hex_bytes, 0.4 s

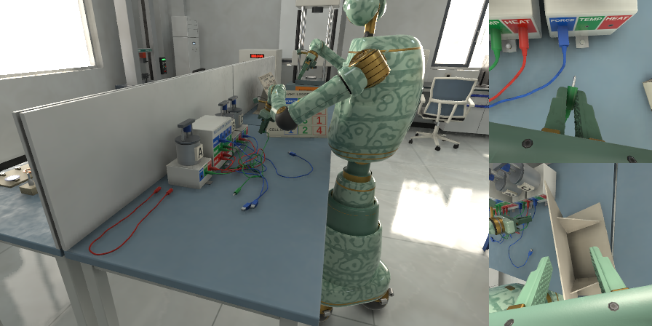R 332 186 1726, -50 75 -42, 1 49 87, 50. L 91 416 1366, -30 93 22, 56 -1 83, 12. Base. Camera 499, 0 40 92, 100 -1 0

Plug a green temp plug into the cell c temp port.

8008008008008008008B295791695E94188051DFEF800800800
